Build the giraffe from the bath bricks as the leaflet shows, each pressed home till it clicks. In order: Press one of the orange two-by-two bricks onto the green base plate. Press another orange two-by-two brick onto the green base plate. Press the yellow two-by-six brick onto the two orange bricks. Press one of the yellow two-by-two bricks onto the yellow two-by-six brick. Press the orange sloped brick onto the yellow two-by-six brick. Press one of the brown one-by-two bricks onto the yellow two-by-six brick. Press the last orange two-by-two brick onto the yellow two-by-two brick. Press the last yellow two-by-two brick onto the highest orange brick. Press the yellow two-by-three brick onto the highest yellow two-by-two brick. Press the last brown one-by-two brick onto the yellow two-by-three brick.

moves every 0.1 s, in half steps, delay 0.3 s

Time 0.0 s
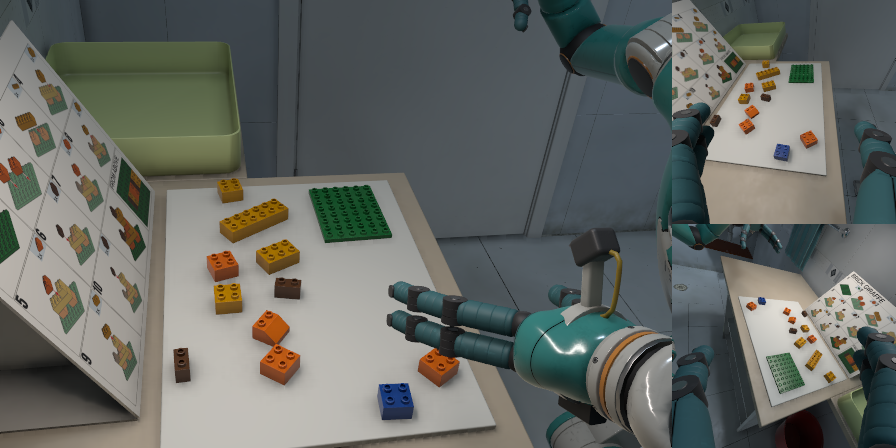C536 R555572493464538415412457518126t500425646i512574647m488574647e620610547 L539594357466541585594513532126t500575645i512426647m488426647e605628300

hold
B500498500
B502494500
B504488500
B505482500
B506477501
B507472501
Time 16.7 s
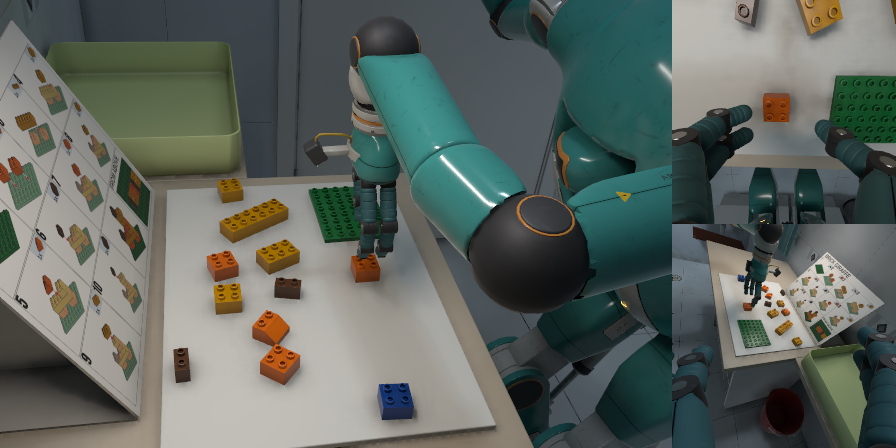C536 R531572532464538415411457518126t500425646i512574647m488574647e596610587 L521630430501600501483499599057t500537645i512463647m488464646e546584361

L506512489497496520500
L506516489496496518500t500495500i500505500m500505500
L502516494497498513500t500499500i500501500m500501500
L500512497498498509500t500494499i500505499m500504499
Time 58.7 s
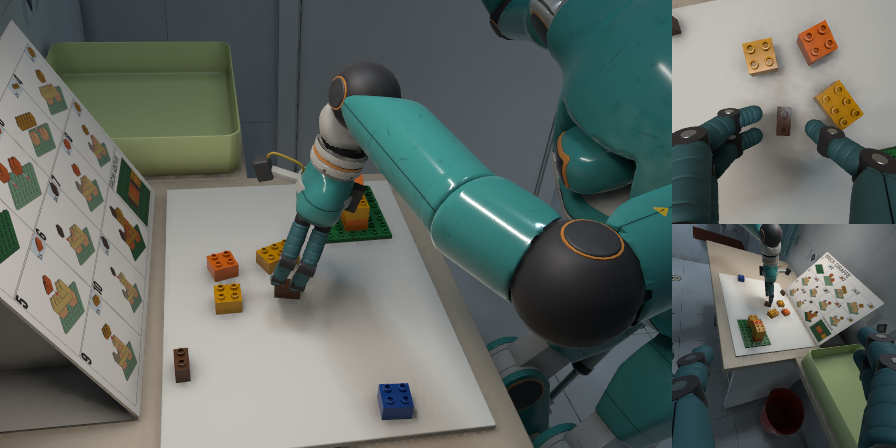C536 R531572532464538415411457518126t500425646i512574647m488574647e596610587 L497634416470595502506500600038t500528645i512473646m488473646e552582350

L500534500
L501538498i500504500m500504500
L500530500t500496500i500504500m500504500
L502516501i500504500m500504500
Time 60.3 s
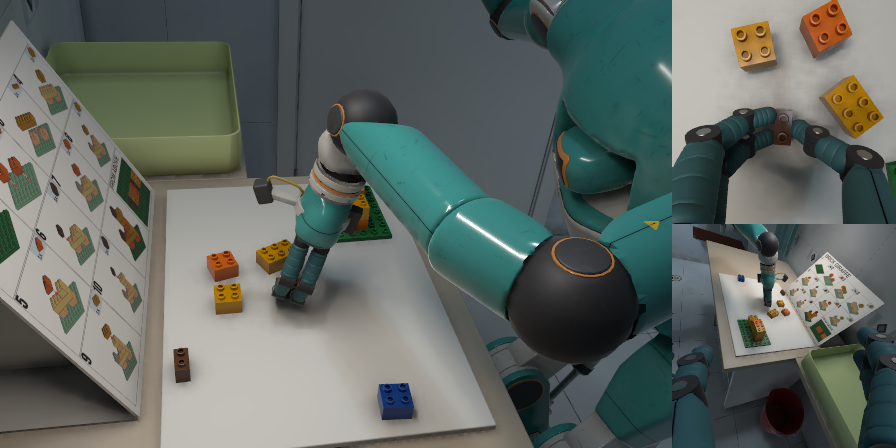C536 R531572532464538415411457518126t500425646i512574647m488574647e596610587 L498641416470595502506500600010t500513643i512486645m488486645e552586350

hold
L505486507500498500500i500516494m500516494
L514474518499496502500
L526466538499492502500
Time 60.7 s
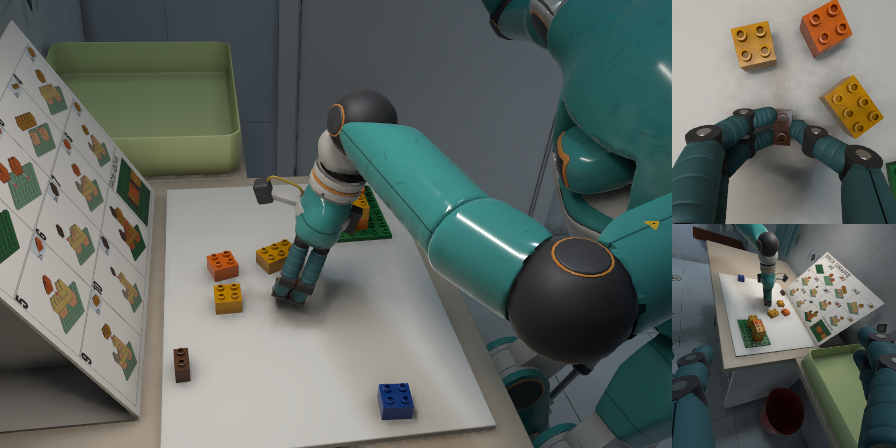C536 R531572532464538415411457518126t500425646i512574647m488574647e596610587 L498641416470595502506500600010t500513643i512486645m488486645e552586350

L538464555497488500500
L545462569497482500500
L550462578497480500500
L554464581497480498500
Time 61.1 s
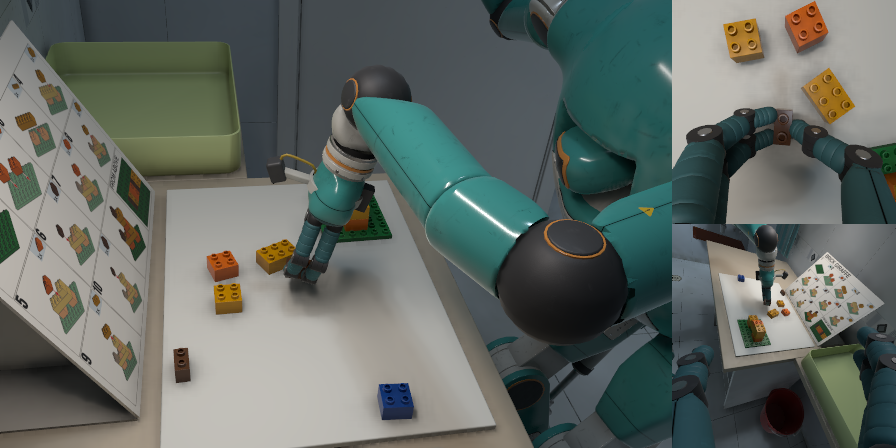C536 R531572532464538415411457518126t500425646i512574647m488574647e596610587 L503635424469595499500501600010t500513643i512486645m488486645e549583356

L554470581497480498500
L548478574497482500500e479468581
L540486565497486500500e487456571
L525498545498492499500e493472551
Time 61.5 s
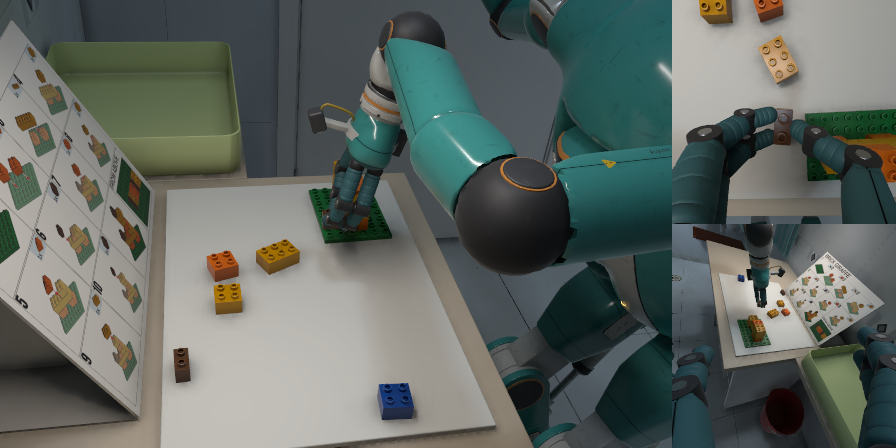C536 R531572532464538415411457518126t500425646i512574647m488574647e596610587 L514627441470595493485503599010t500513643i512486645m488486645e542578372

L513510528501496498500e497492526
L506512512e498502512
L500506503e499506504
L500504500500500500500e500504500
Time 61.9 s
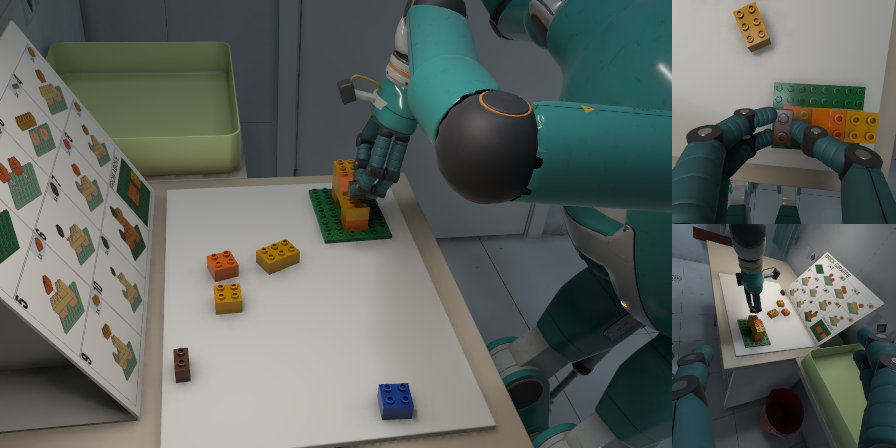C536 R531572532464538415411457518126t500425646i512574647m488574647e596610587 L520626452471595489478504597010t500513643i512486645m488486645e540573384

hold
hold
hold
hold
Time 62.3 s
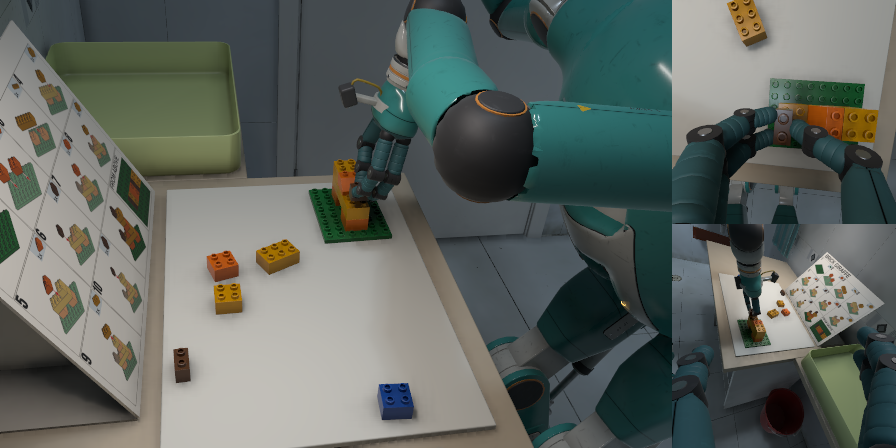C536 R531572532464538415412457518126t500425646i512574647m488574647e596610587 L520627452471595489478504597010t500513643i512486645m488486645e540573384

L496504499497500500500
L493508499497498500500
L494510501
L497508500
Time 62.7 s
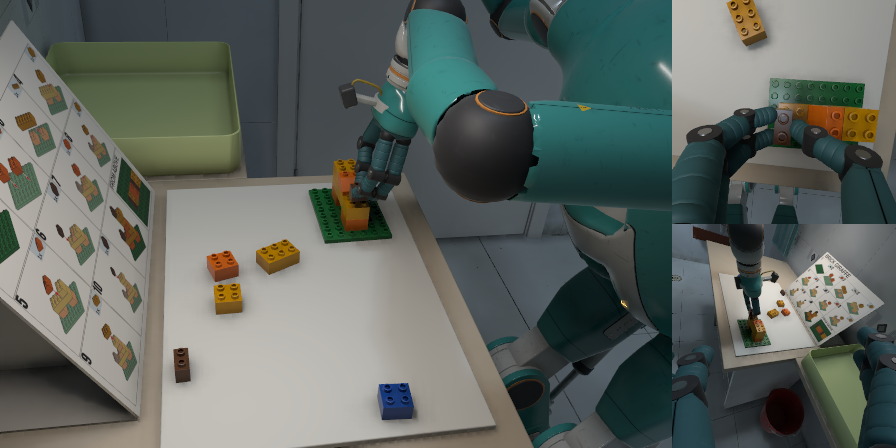C536 R531572532464538415411457518126t500425646i512574647m488574647e596610587 L520628452471595489478505597010t500513643i512486645m488486645e540573384

L498508499
L498510499
L500514500
L500518500
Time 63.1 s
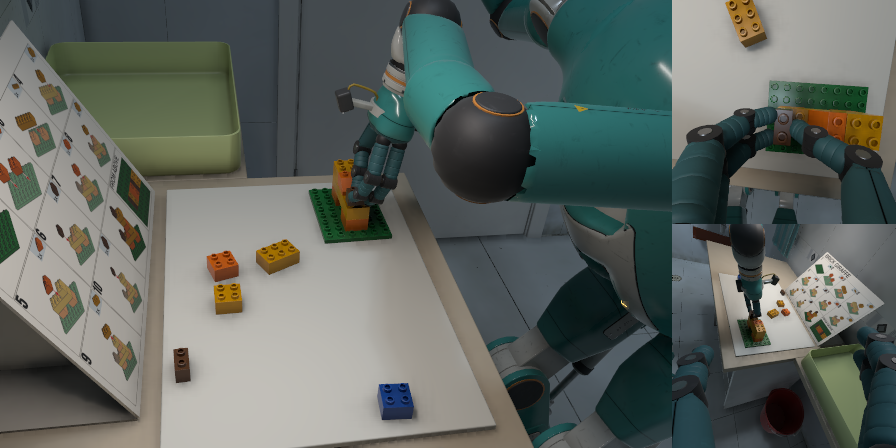C536 R531572532464538415411457518126t500425646i512574647m488574647e596610587 L519630452471595488477505597010t500513643i512486645m488486645e540574385

L500514500
hold
L500514500
hold
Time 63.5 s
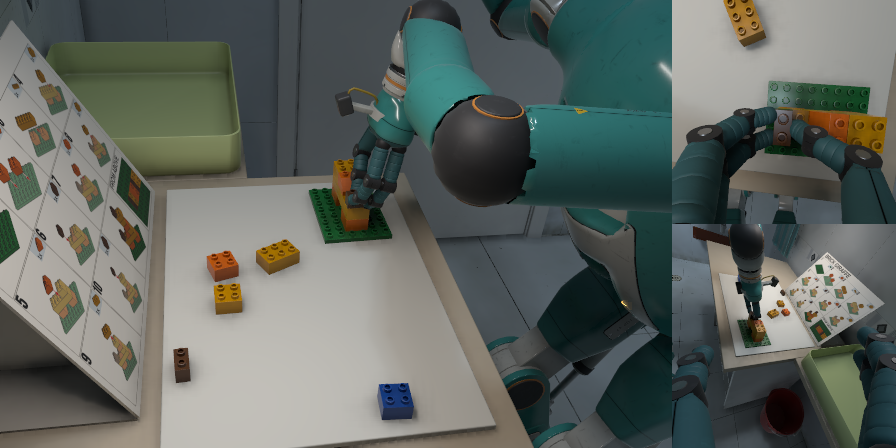C536 R531572532464538415412457518126t500425646i512574647m488574647e596610587 L519631452471595488477505597009t500513643i512486645m488486645e540575385

Lt500487494i500512495m500512495
L500506500t500496499i500504499m500504499
L500500500t500501500i500499500m500499500
Lt500502500i500498500m500498500
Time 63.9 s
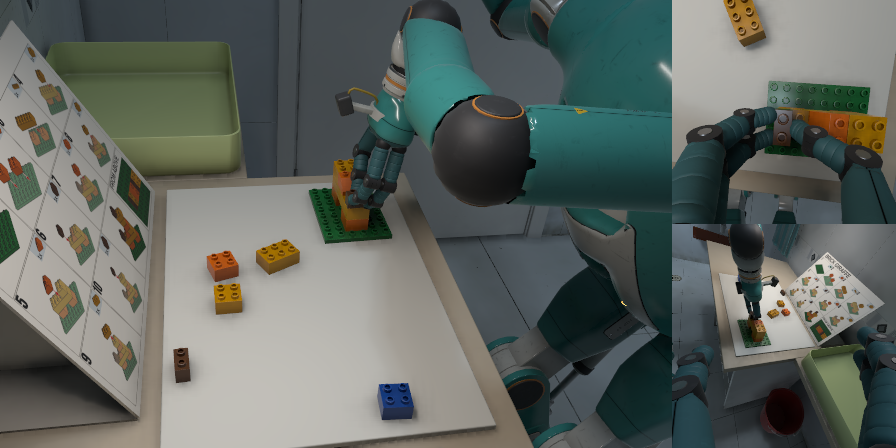C536 R531572532464538415412457518126t500425646i512574647m488574647e596610587 L519631452471595488477505597009t500513643i512486645m488486645e540575385

hold
hold
hold
L497482498500504500500t500504500i500496500m500496500
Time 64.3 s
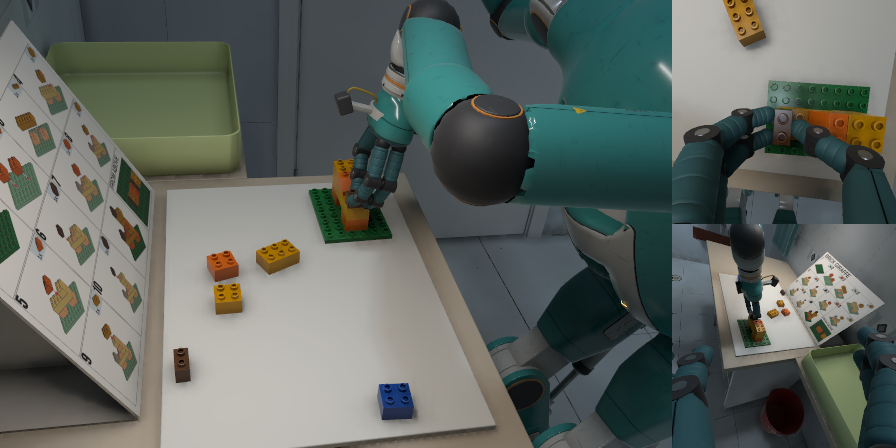C536 R531572532464538415411457518126t500425646i512574647m488574647e596610587 L519630452471595488477505597014t500515643i512484645m488484645e540575385

L491468493500508500500t500515501i500489501m500489501
L471470479500522500500t500515502i500489501m500489501
L449484467502538501500t500511502i500491501m500491501
L437496460503552500500t500504501
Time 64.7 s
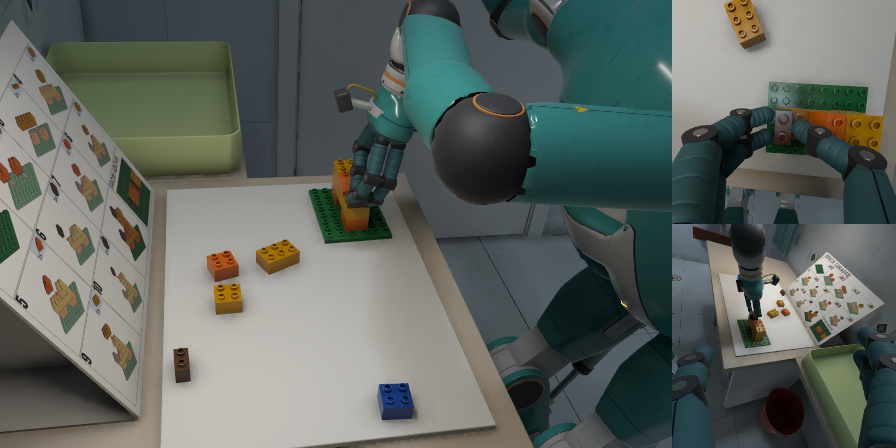C536 R531572532464538415412457518126t500425646i512574647m488574647e596610587 L518627451471595489480505598022t500520644i512480646m488480646e540573384

L435504459503560500500
L437508460503562500500
L437510460503562500500i500499500
L439512462503562500500
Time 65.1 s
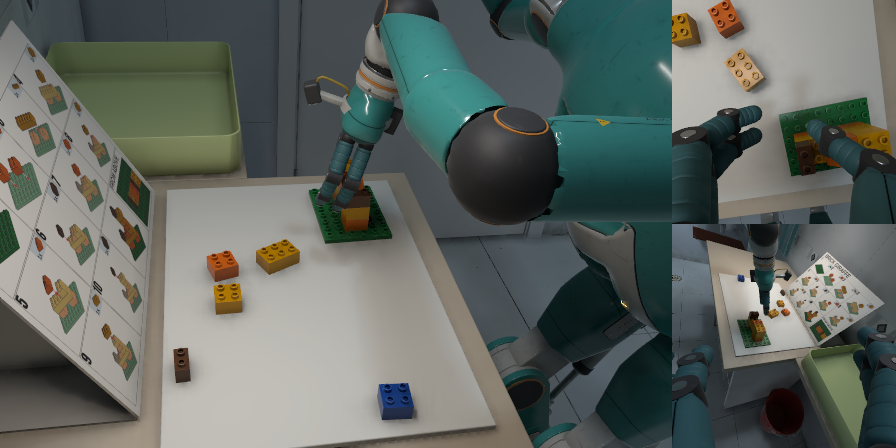C536 R531572532464538415411457518126t500425646i512574647m488574647e596610587 L506626444469595501515504599041t500530646i512472647m488472646e543573371

L440512463503564500500
L437514463501564498500
L436518462501562498500
L439518464503554500500
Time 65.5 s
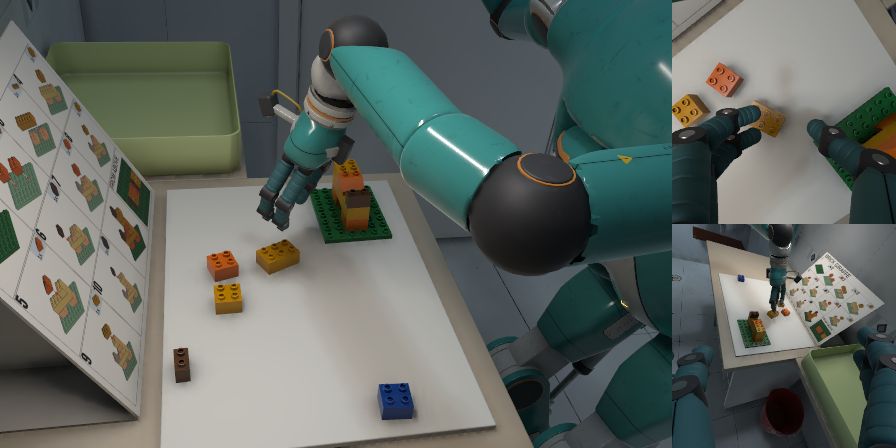C536 R531572532464538415412457518126t500425646i512574647m488574647e596610587 L493628435474595517558501581042t500530646i512471647m488471646e546577362

L446518468500544500500
L459516475500530500500
L472514483500518500500
L485510490
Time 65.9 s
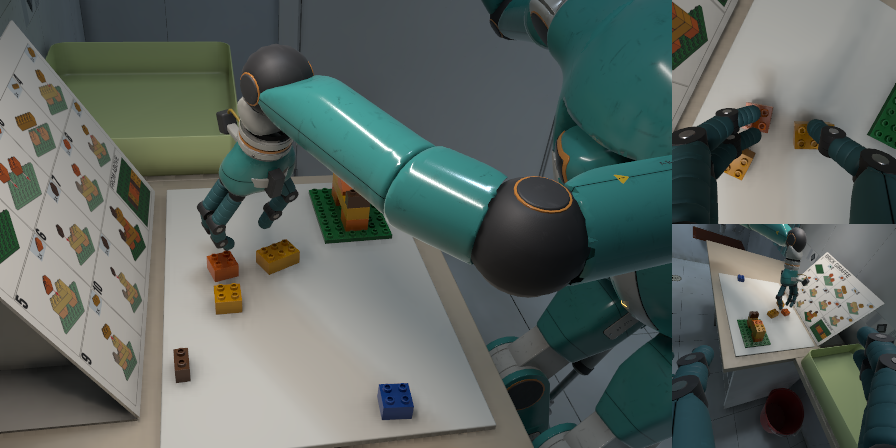C536 R531572532464538415412457518126t500425646i512574647m488574647e596610587 L480632427484595526585500553042t500530646i512471647m488471646e545581364

hold
L500500500
hold
hold
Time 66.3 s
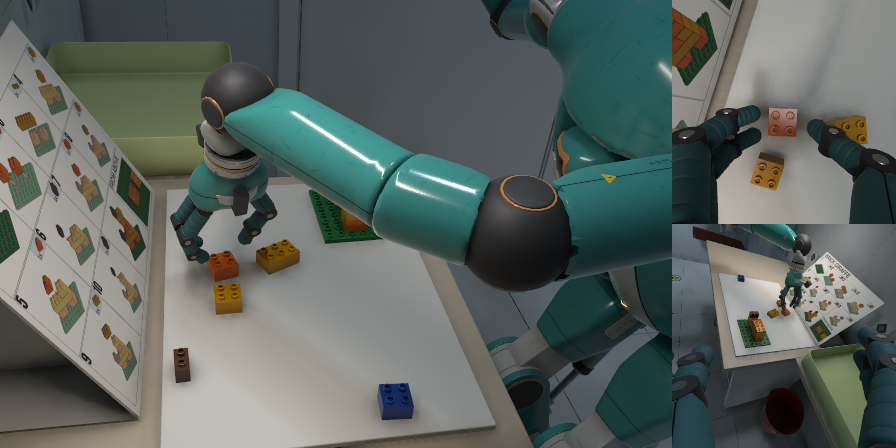C536 R531572532464538415411457518126t500425646i512574647m488574647e596610587 L476634425487595528589499546042t500530645i512471647m488471646e544582366

L500500500500502500500
hold
hold
L500516500
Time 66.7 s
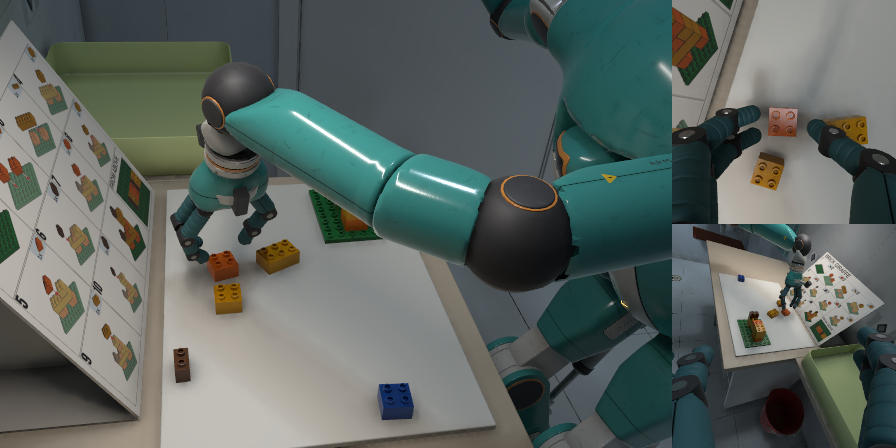C536 R531572532464538415411457518126t500425646i512574647m488574647e596610587 L476634425486595527589500545042t500530645i512471647m488471646e544582366

L500534500t500496499i500503499m500503499
L501538498t500498500i500502500m500501500
L498530499t500497500i500502500m500502500
L500518500t500501500i500499500m500499500
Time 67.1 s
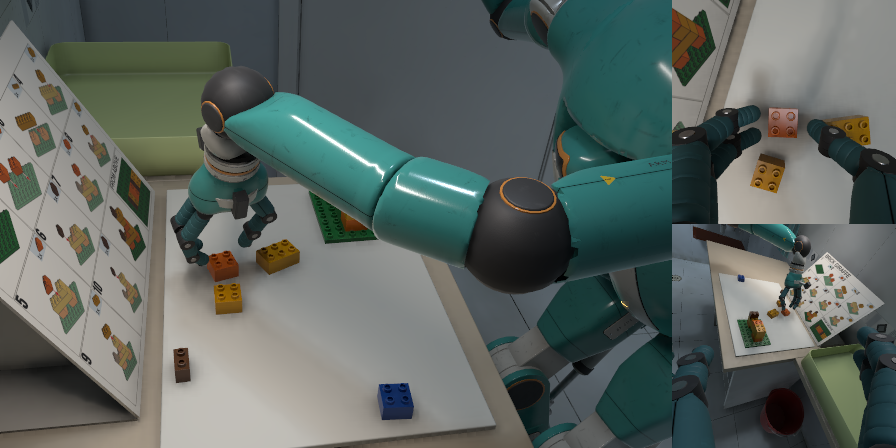C536 R531572532464538415411457518126t500425646i512574647m488574647e596610587 L476637425487595528589499545041t500529645i512471646m488472646e545584366

L500506500t500501500i500500501m500500501
hold
Li500501500
Lt500496500i500505500m500504500
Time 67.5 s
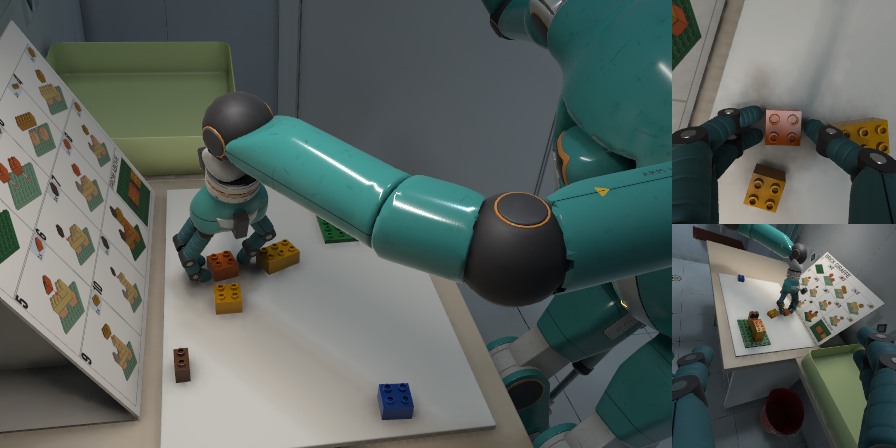C536 R531572532464538415411457518126t500425646i512574647m488574647e596610587 L476642425487595528589500545039t500528645i512472646m488473646e545587366

Lt500490501i500506500m500506500
hold
Lt500495500i500506500m500506500
Lt500495498i500504499m500504499
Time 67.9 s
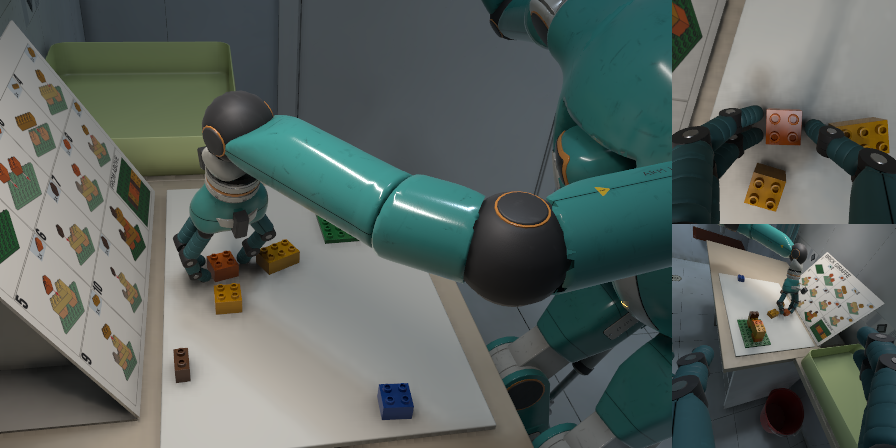C536 R531572532464538415411457518126t500425646i512574647m488574647e596610587 L476641425487595527589500545032t500525645i512476647m488475647e545586366

Lt500487494i500511496m500511496
L502498501t500480491i500516494m500516494
L505482504t500481492m500515495
L509462507499502502500t500481492m500515495
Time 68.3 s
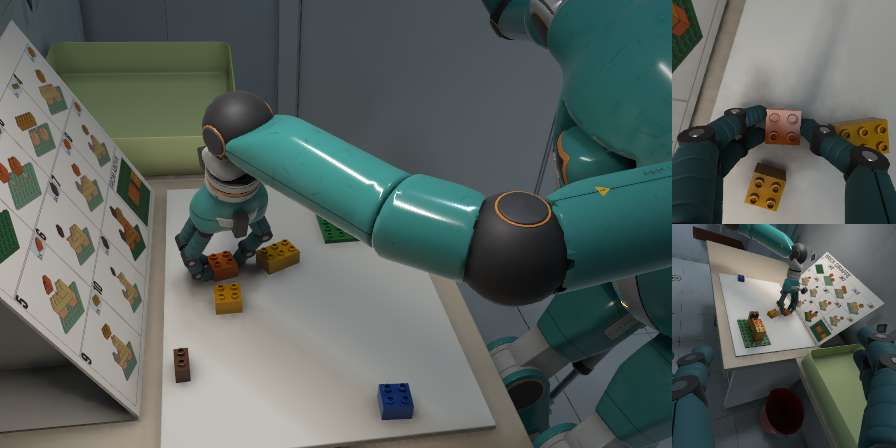C536 R531572532464538415411457518126t500425646i512574647m488574647e596610587 L476641425487595527589500545027t500522646i512477647m488477647e545586366

L526448525499506502500t500480492i500516495m500516495
L545444546500508500500
L560448563500512500500
L569454570500514500500
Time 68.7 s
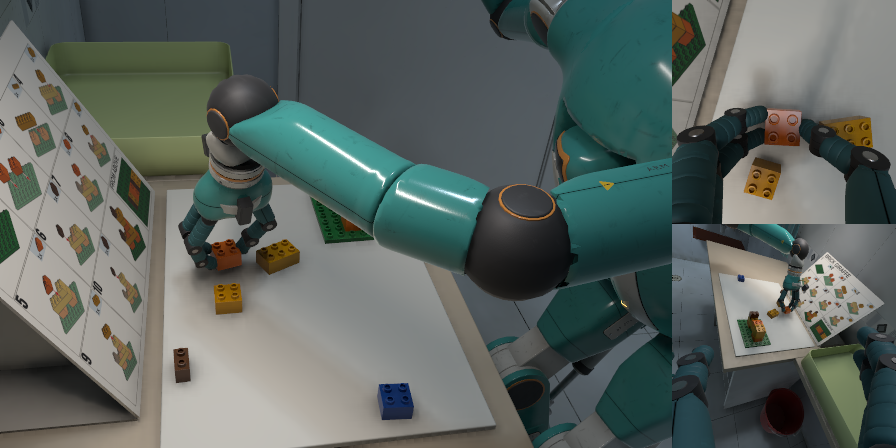C536 R531572532464538415411457518126t500425646i512574647m488574647e596610587 L479634428486595527590500543026t500521645i512478647m488478647e545583365

L576462575499514502500
L576470578499514502500
L575476580500516500500
L573482578500514500500
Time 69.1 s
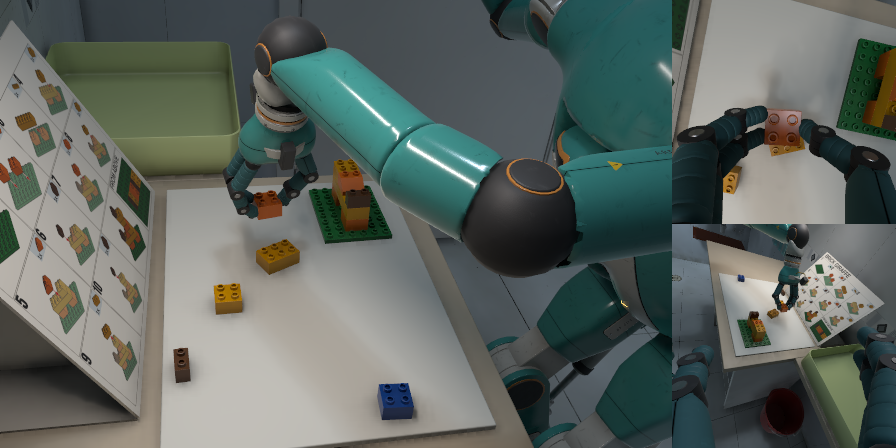C536 R531572532464538415411457518126t500425646i512574647m488574647e596610587 L493624442488595528594502535026t500521645i512478647m488478647e544578367

L571488574500512500500
L560498566500510500500
L541508548500506500500
L524514531
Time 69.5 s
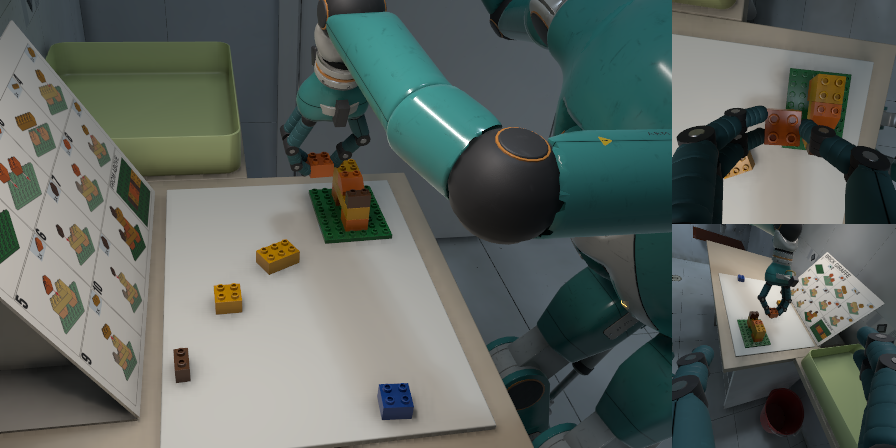C536 R531572532464538415411457518126t500425646i512574647m488574647e596610587 L509620460490595529597502525026t500521645i512478647m488478647e542575375

L512512514501502498500
L503508505
L500504500
hold
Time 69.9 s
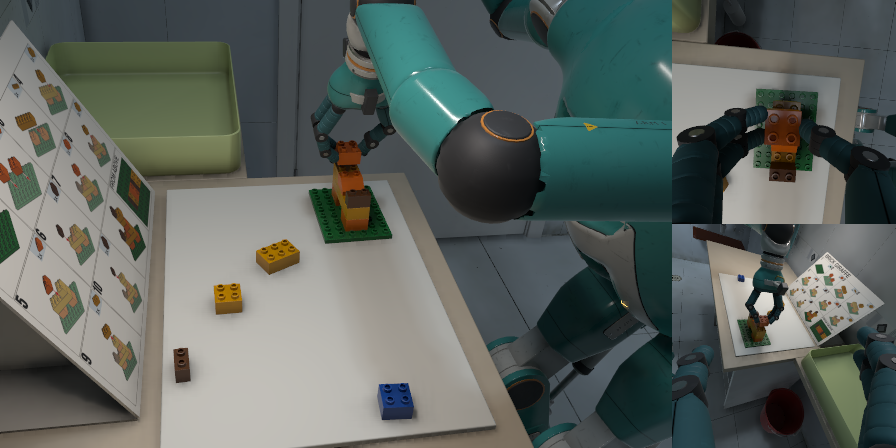C536 R531572532464538415411457518126t500425646i512574647m488574647e596610587 L515622467491595529598502522026t500521645i512478647m488478647e541576380

hold
hold
hold
L499504504
